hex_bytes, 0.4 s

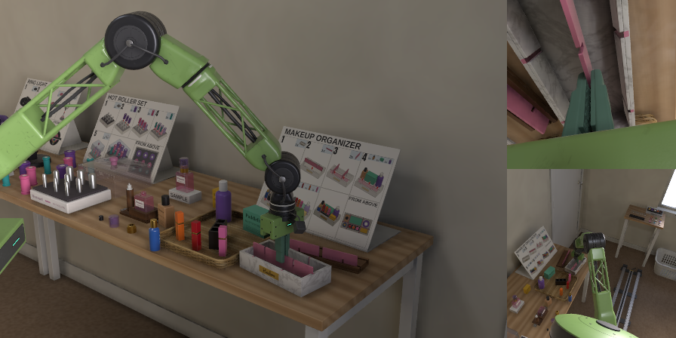R 72 708 1426, 1 100 0, -73 0 -68, 3. Base. Camera 745, 0 31 95, 100 0 0

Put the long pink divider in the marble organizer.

7FF80188A800800800FFF800800800
